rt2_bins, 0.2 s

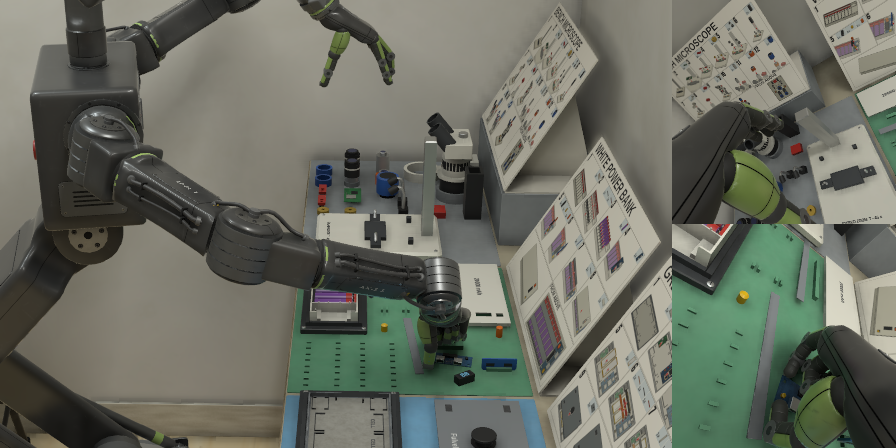R 535 -356 780, 0 0 -100, 38 93 0, 14, tips 17 26 107, 18 67 108, 7 45 64, -10 41 58, -22 41 52. L 489 68 1117, 0 0 -100, -100 0 0, 96, tips 15 12 123, 21 -106 124, 4 -106 125, -13 -107 122, -28 -104 102. Base. Camera 112 -1842 1743, 16 89 -43, 98 -17 1

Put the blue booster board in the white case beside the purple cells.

0 128 124 127 128 127 110 255 128 128 128 128 128 128 128 128 128 128 128 128 128 128 128 128 128 128 128 128 128 0 128 128 128 128 128 128 128 128 128 128 128 128 128 128 128 128 128 128
